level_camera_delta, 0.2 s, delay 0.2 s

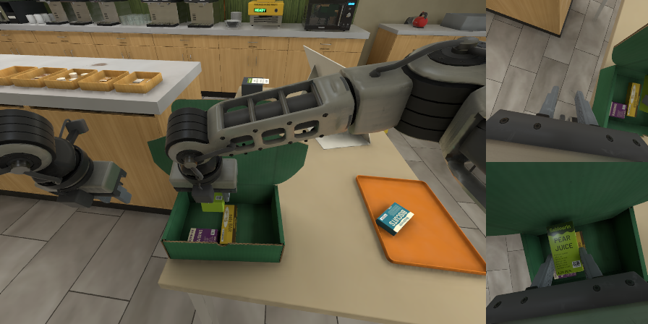R -64 348 302, 2 94 33, 100 -1 -4, 46. L -266 336 287, 1 93 38, 100 0 -3, 32. Base. Head 0 40. Camera 1240, 0 64 77, 100 0 0

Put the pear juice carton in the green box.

R467573507501499501497 L500500500500500500500 B500500500
